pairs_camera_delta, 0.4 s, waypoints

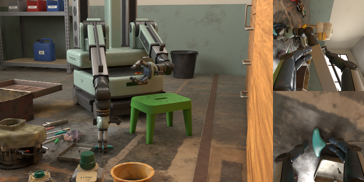R -151 252 1534, 0 98 21, 3 21 -98, 57, tips 0 -38 145, 12 36 146, -12 36 146. L -12 -88 1641, -74 14 -66, 0 -98 -21, 35, tips 0 27 146, 12 -26 146, -12 -26 146. Camera 585, 0 -98 -21

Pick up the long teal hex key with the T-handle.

R: position x=+0 y=+2 z=+1 rotation rx=+0.3 ry=+0.0 rz=+0.0 grip=-22 thumb thumb_x=+0 thumb_y=+7 thumb_z=+0 index index_x=+0 index_y=-5 index_z=+0 middle middle_x=+0 middle_y=-5 middle_z=+0 | L: position x=+0 y=+0 z=+0 grip=+1 thumb thumb_x=+0 thumb_y=+0 thumb_z=+0 index index_x=+0 index_y=+0 index_z=+0 middle middle_x=+0 middle_y=+0 middle_z=+0
